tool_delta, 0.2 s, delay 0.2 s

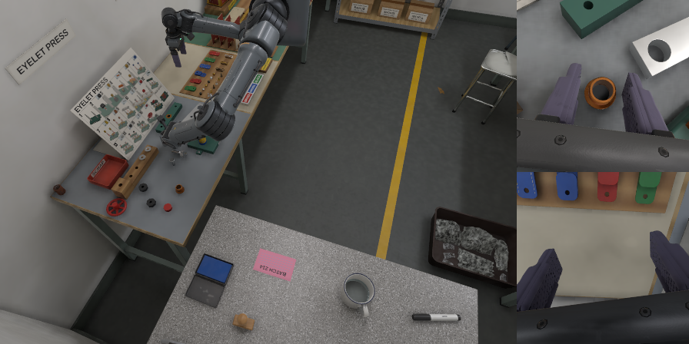R -423 984 1368, 0 100 0, -12 0 -99, 94. L -429 1089 941, -29 71 64, 91 0 41, 45. Base. Camera 1919, -3 83 56, 100 4 0

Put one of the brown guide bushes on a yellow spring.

R500500500 L496500502500500500473 B500500500
